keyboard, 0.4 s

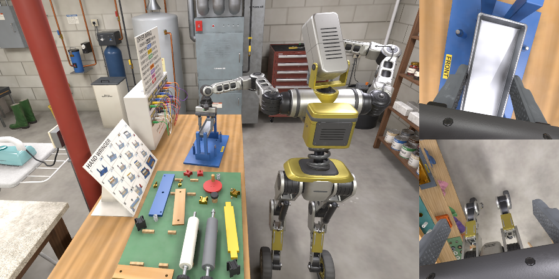R 597 472 1410, 0 100 0, 100 0 -9, 110. L -46 673 1277, -6 97 -25, -97 0 22, 55. Base. Camera 833, -2 50 86, 100 4 0

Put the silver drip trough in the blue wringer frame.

L> f9 x11
